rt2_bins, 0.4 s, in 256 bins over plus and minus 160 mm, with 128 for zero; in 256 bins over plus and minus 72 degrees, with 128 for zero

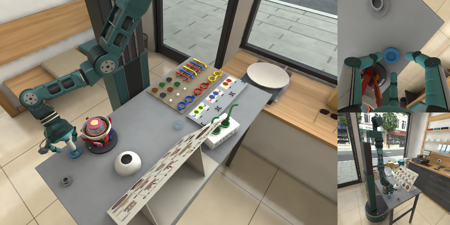R 1 -447 52, -1 -1 -100, -100 2 1, 60, tips 0 -38 152, 33 19 153, -33 19 152. Base. Camera 579 -535 759, -40 52 -75, 78 62 1

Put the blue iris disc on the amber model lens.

0 131 130 124 129 128 129 152 128 128 128 128 128 128 128 128 128 128 128 128
